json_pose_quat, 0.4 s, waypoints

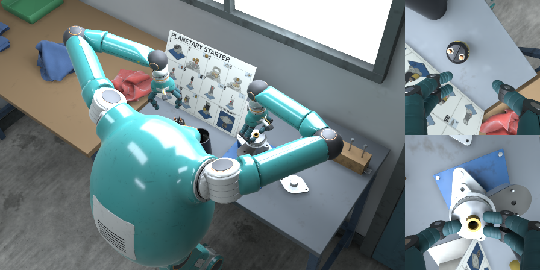R 391 -104 123, -2 1 -100, -96 26 2, 29, tips 0 -24 129, 12 22 131, -12 22 131. L 310 264 134, 1 0 -100, -71 70 0, 62, tips 0 40 146, 12 -39 147, -12 -39 147. Base. Camera -500 -706 1465, 45 44 -78, 63 -77 -8
{"right": {"position": [0.391, -0.104, 0.123], "rotation": [0.004, 0.607, -0.795, -0.007], "gripper": 0.029, "thumb": [0.000, -0.024, 0.129], "index": [0.012, 0.022, 0.131], "middle": [-0.012, 0.022, 0.131]}, "left": {"position": [0.310, 0.264, 0.134], "rotation": [0.004, -0.386, 0.922, 0.001], "gripper": 0.062, "thumb": [0.000, 0.040, 0.146], "index": [0.012, -0.039, 0.147], "middle": [-0.012, -0.039, 0.147]}, "base": [0.000, 0.000, 0.000]}

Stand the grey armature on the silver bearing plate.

{"right": {"position": [0.391, -0.104, 0.132], "gripper": 0.030, "thumb": [0.000, -0.025, 0.129], "index": [0.012, 0.023, 0.130], "middle": [-0.012, 0.023, 0.131]}, "left": {"gripper": 0.063, "middle": [-0.012, -0.040, 0.147]}}
